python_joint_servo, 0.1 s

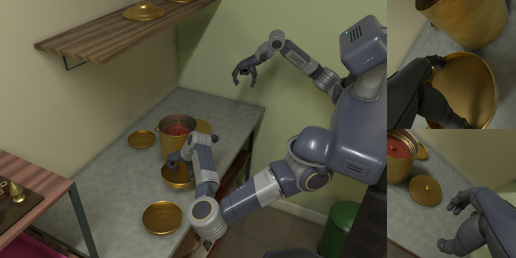R joints 53 79 -53 92 68 -91 14, 545 -269 288, 0 1 -100, 97 25 0, 54, tips 15 12 125, 24 81 125, 6 81 125, -10 40 66, -21 39 59. L joints 48 68 -88 95 45 -68 35, 549 185 81, -4 10 -99, -98 21 6, 96, tips 18 13 123, 22 -126 113, 9 -125 119, -10 -40 66, -21 -39 60. Torso joints 524. Base. Camera -68 898 970, 50 -64 -58, -80 -61 -1
right.servo_j([0.930, 1.381, -0.928, 1.611, 1.189, -1.582, 0.242])
right.gripper.move(0.054)
right.move_thumb(0.015, 0.012, 0.125)
right.move_index(0.024, 0.081, 0.125)
right.move_middle(0.006, 0.081, 0.125)
right.move_ring(-0.010, 0.040, 0.066)
right.move_little(-0.021, 0.039, 0.059)
left.servo_j([0.840, 1.180, -1.533, 1.658, 0.777, -1.193, 0.617])
left.gripper.move(0.096)
left.move_thumb(0.018, 0.013, 0.123)
left.move_index(0.022, -0.126, 0.113)
left.move_middle(0.009, -0.125, 0.119)
left.move_ring(-0.010, -0.040, 0.066)
left.move_little(-0.021, -0.039, 0.060)
torso.move(0.524)
base.move(0.000, 0.000, 0.000)

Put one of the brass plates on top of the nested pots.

right.servo_j([0.931, 1.379, -0.929, 1.613, 1.188, -1.581, 0.242])
right.move_thumb(0.015, 0.013, 0.125)
right.move_middle(0.006, 0.082, 0.125)
right.move_little(-0.021, 0.040, 0.059)
left.servo_j([0.807, 1.264, -1.449, 1.661, 0.886, -1.254, 0.579])
left.move_thumb(0.019, 0.029, 0.116)
left.move_index(0.022, -0.129, 0.110)
left.move_middle(0.008, -0.140, 0.110)
left.move_little(-0.022, -0.039, 0.059)
torso.move(0.525)
base.move(0.000, 0.000, 0.001)
